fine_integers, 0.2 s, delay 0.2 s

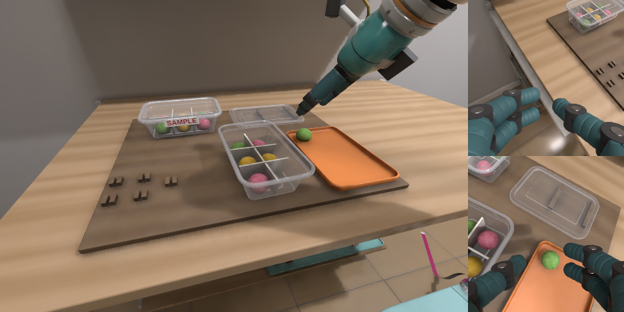R 481 -240 109, 58 13 -81, 46 -86 20, 39, tips 0 -30 146, 12 26 146, -12 26 147. L 433 302 171, 54 -37 -75, -57 -82 -1, 12, tips 0 15 146, 12 -14 147, -12 -14 147. Base. Head -14 36. Camera 192 -22 232, 78 -20 -59, -25 -97 0
48105,-24005,10911,28368,8080,9618,3856,0,-2964,14565,1152,2605,14645,-1151,2600,14655,43332,30160,17140,26403,-8308,9944,1247,0,1543,14554,1152,-1431,14664,-1152,-1396,14678,0,0,0,-2492,6298

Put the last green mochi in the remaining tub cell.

49047,-24427,10909,28132,10039,9761,3744,0,-2785,14576,1152,2630,14668,-1152,2613,14677,43327,30156,17139,26405,-8308,9942,1240,0,1469,14556,1152,-1363,14665,-1151,-1321,14670,-18,2,1,-2497,6272
